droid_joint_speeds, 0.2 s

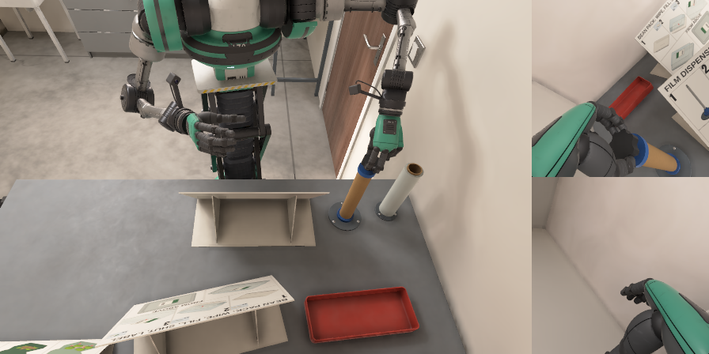R joints -3 26 -10 131 -123 11 -131, 447 -80 489, 36 93 11, 84 -38 40, 96, tips 15 -12 123, 21 106 124, 4 106 125, -13 107 122, -28 104 102. L joints 112 75 -119 110 83 -45 16, 486 295 319, 0 0 -100, -93 36 0, 37, tips 16 -21 124, 25 -72 125, 5 -74 125, -10 -42 56, -22 -42 51. Torso joints 454. Base. Camera 956 -162 987, -57 18 -80, 25 97 4

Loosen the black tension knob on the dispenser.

[0.01, -0.03, 0.02, 0.01, -0.02, 0.04, 0.01, 0.00, 0.000, 0.000, 0.000, 0.000, 0.000, 0.000, 0.000, 0.000, 0.000, 0.000, 0.000, 0.000, 0.000, 0.000, 0.000, -0.22, -0.12, 0.27, 0.38, -1.36, -0.79, 2.52, 0.77, 0.000, 0.000, 0.000, 0.000, 0.000, 0.000, 0.000, 0.000, 0.000, 0.000, 0.000, 0.000, 0.000, 0.000, 0.000, -0.008, 0.000, 0.000, 0.00]
